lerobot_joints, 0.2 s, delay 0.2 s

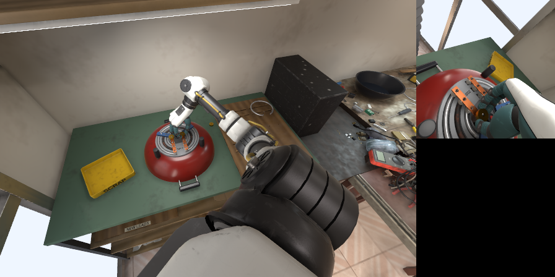R joints 21 41 86 76 -95 -68, 448 -385 143, 0 0 -100, 31 95 0, 16, tips 16 30 124, 24 61 126, 6 62 125, -10 43 56, -22 42 51. Torso joints 455. Base. Head -51 51. Camera 39 -65 732, 40 -49 -78, -78 -63 0
{"j1.pos": 20.5, "j2.pos": 41.2, "j3.pos": 86.1, "j4.pos": 75.6, "j5.pos": -94.8, "j6.pos": -67.5, "grip.pos": 17, "thumb_x.pos": 15.7, "thumb_y.pos": 30.5, "thumb_z.pos": 124.4, "index_x.pos": 24.0, "index_y.pos": 61.0, "index_z.pos": 125.9, "middle_x.pos": 6.0, "middle_y.pos": 62.3, "middle_z.pos": 125.0, "ring_x.pos": -10.1, "ring_y.pos": 42.6, "ring_z.pos": 56.0, "little_x.pos": -22.0, "little_y.pos": 42.0, "little_z.pos": 50.9, "t1.pos": 455.0, "forward.pos": 0.0, "left.pos": 0.0, "turn_left.pos": 0.0, "pan.pos": -51.0, "tilt.pos": 50.9}

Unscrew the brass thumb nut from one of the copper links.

{"j1.pos": 30.0, "j2.pos": 35.5, "j3.pos": 75.4, "j4.pos": 71.0, "j5.pos": -110.7, "j6.pos": -88.2, "grip.pos": 1, "thumb_x.pos": 17.0, "thumb_y.pos": 47.2, "thumb_z.pos": 119.3, "index_x.pos": 22.4, "index_y.pos": 50.6, "index_z.pos": 122.5, "middle_x.pos": 5.8, "middle_y.pos": 54.7, "middle_z.pos": 122.1, "ring_x.pos": -10.6, "ring_y.pos": 42.1, "ring_z.pos": 56.6, "little_x.pos": -21.6, "little_y.pos": 42.1, "little_z.pos": 50.7, "t1.pos": 455.0, "forward.pos": 0.0, "left.pos": 0.0, "turn_left.pos": 0.0, "pan.pos": -51.0, "tilt.pos": 50.9}
